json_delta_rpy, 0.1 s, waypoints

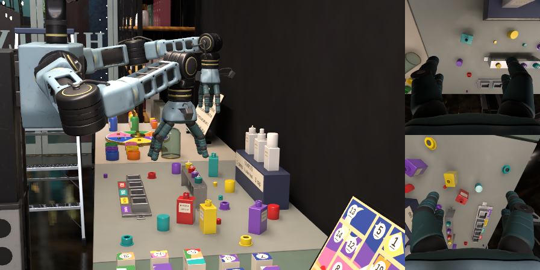R 369 -316 216, -1 2 -100, -99 -15 1, 112, tips 19 -66 131, 19 66 131, -19 66 131, -19 -66 131. L 548 210 258, 0 0 -100, 0 -100 0, 112, tips 19 66 131, 19 -66 131, -19 -66 131, -19 66 131. Base. Camera 183 -1659 523, 18 97 -19, 98 -18 2

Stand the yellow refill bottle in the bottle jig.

{"right": {"position": {"x": 6.6, "y": 0.4, "z": -9.8}, "rotation": {"roll": -1.5, "pitch": -0.7, "yaw": 0.5}, "thumb": {"thumb_x": 0.0, "thumb_y": 0.1, "thumb_z": 0.0}, "index": {"index_x": 0.0, "index_y": -0.1, "index_z": 0.0}, "middle": {"middle_x": 0.0, "middle_y": -0.1, "middle_z": 0.0}, "ring": {"ring_x": 0.0, "ring_y": 0.1, "ring_z": 0.0}}, "left": {"position": {"x": 0.2, "y": 0.8, "z": -0.2}, "rotation": {"roll": -0.1, "pitch": 0.0, "yaw": 0.0}}, "base": {"forward": -0.4, "left": -0.1, "turn_left": 0.0}}
